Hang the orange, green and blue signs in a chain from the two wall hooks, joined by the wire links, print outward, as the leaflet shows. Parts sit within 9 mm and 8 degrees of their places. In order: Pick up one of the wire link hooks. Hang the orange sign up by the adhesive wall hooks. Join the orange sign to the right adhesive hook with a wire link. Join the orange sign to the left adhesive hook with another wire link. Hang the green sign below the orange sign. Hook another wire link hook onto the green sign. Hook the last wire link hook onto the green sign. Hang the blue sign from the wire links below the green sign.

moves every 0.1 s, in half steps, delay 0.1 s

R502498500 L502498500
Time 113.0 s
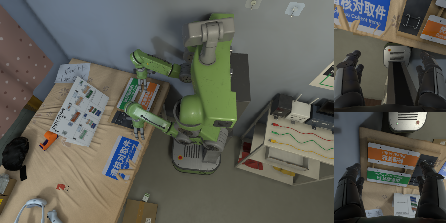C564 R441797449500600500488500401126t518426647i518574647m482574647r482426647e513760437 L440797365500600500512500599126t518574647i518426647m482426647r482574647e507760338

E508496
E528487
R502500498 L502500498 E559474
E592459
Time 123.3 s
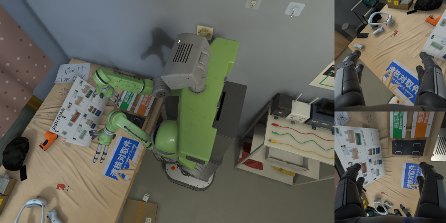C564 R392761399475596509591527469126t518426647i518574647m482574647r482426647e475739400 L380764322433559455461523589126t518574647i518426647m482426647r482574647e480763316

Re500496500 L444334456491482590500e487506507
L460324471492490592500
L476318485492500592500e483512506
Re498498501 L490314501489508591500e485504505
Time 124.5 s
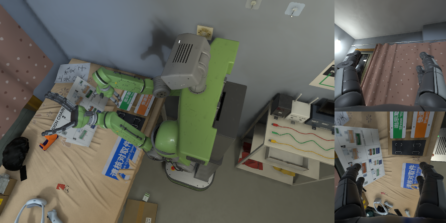C564 R392761399475596509591527469126t518426647i518574647m482574647r482426647e475739400 L377665338437422492505486599126t518574647i518426647m482426647r482574647e468766320

L521476603460548508500
Re494508500 L510498596459544497500
L501518587462540488500
L490534574465532478500
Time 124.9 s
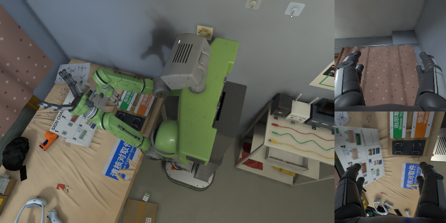C564 R392761399475596509591527469126t518426647i518574647m482574647r482426647e474740400 L380662360444424532536512592126t518574647i518426647m482426647r482574647e467763320

L482544557466524470500
L474552541470518464500
L469558526473512461500
L464562513479504459500
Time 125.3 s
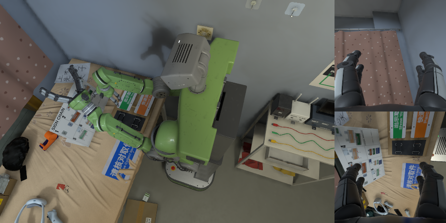C564 R393761399475596509591527469126t518426647i518574647m482574647r482426647e474740400 L375672371437447556554521581126t518574647i518426647m482426647r482574647e470756317

L461562499484498459500
L464558487486494460500
L469552479489490463500
L476546474493488467500
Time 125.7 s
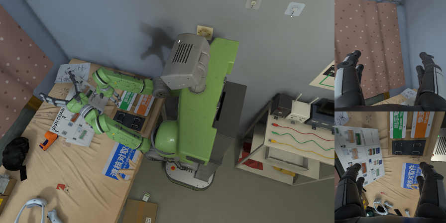C564 R392761399475596509591527469126t518426647i518574647m482574647r482426647e474740400 L366686371424473559558514580126t518574647i518426647m482426647r482574647e468755317

L479540471496486470500
L481536471497486473500
L484530474498486477500
L488524479500488481500
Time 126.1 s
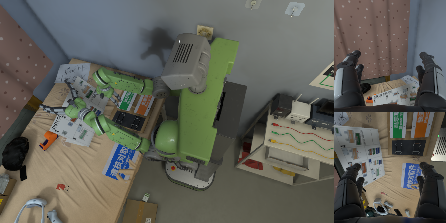C564 R392761399475596509591527469126t518426647i518574647m482574647r482426647e474740400 L361695364415492552552505585126t518574647i518426647m482426647r482574647e467754317

L494516483499490485500
L497510486499494492500
L501504491501496496500
hold
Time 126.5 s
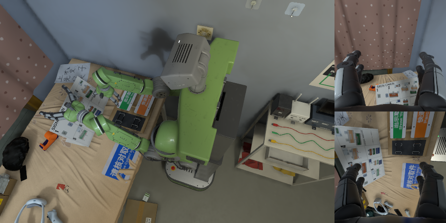C564 R392761399475596509591527469126t518426647i518574647m482574647r482426647e474740400 L359699360412499547547500588126t518574647i518426647m482426647r482574647e467754317

hold
hold
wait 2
L505498502
L507496502
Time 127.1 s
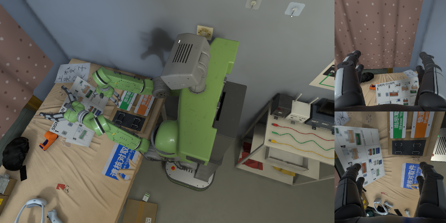C564 R392761399475596509591527469126t518426647i518574647m482574647r482426647e474740400 L359699360411500546546500589126t518574647i518426647m482426647r482574647e467754317

hold
hold
R502500499 L503502501i500501500m500501500r500499500
R502514499t500506500i500494500m500494500r500506500 L502514499t500494500i500506500m500506500r500494500
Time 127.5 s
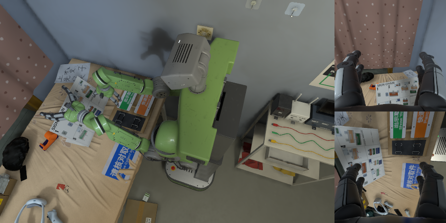C564 R392761399475596509591527469126t518426647i518574647m482574647r482426647e474740400 L359699360411500546546500589126t518574647i518426647m482426647r482574647e467754317

R503530501t500512500i500489500m500489500r500511500 L502530499t500488500i500512500m500512500r500488500
R503544501t500511500i500489500m500489500r500511500 L502544499t500489500i500511500m500511500r500489500
R503548501t500509499i500489499m500489499r500511499 L503548501498500501500t500491500i500511500m500511500r500489500
R504542501500502500500t500506500i500489500m500489500r500511500 L503542501t500494500i500511500m500511500r500489500
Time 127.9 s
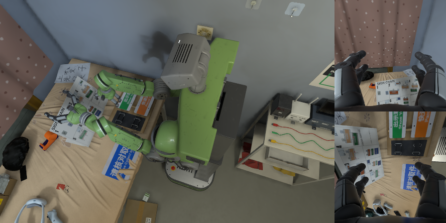C564 R392769399475596509591527469105t518439647i518561647m482561647r482439647e475746400 L359708360411500546546500589105t518561647i518439647m482439647r482561647e471758316

R504528501t500505500i500489500m500489500r500511500 L503528501t500495500i500511500m500511500r500489500
R503514501t500505500i500488500m500488500r500512500 L503514501t500495500i500511500m500511500r500489500
Rt500507500i500489498m500489498r500511498 L504504499t500493499i500511497m500511497r500489497
Rt500508500i500489493m500489493r500511493 Lt500492499i500511493m500511493r500489493
